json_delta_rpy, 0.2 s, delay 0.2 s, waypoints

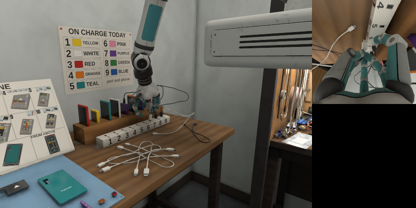R 605 -113 105, 14 -37 -92, 63 -68 38, 0, tips 0 -6 144, 48 -16 147, 5 6 143, -6 9 147, -9 -1 147. Base. Camera -32 560 354, 65 -72 -23, -74 -67 -1

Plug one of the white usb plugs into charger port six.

{"arm": {"position": {"x": 48.5, "y": -0.6, "z": -4.1}, "rotation": {"roll": -0.2, "pitch": -0.2, "yaw": 0.0}, "thumb": {"thumb_x": 0.0, "thumb_y": 14.5, "thumb_z": -10.0}, "index": {"index_x": 0.2, "index_y": 0.5, "index_z": 0.1}, "middle": {"middle_x": -8.0, "middle_y": -10.1, "middle_z": -8.3}, "ring": {"ring_x": 7.3, "ring_y": -11.7, "ring_z": -8.1}, "little": {"little_x": 13.9, "little_y": 2.8, "little_z": -8.2}}, "base": {"forward": -0.2, "left": -0.4, "turn_left": 0.0}}
